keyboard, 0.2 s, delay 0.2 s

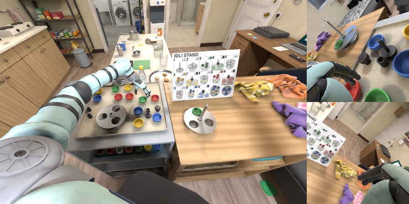R 476 48 126, 0 100 0, 37 0 93, 81, tips 13 -10 103, 18 89 104, 3 89 105. L -84 508 519, 1 100 -1, -93 1 36, 72, tips 13 3 104, 20 -82 106, 5 -81 105. Base. Head 22 45. Camera 577, -2 74 67, 100 2 0

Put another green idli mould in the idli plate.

L> f17 w1 x9 thumb 0 -3 0 index 0 3 0 middle 0 4 0
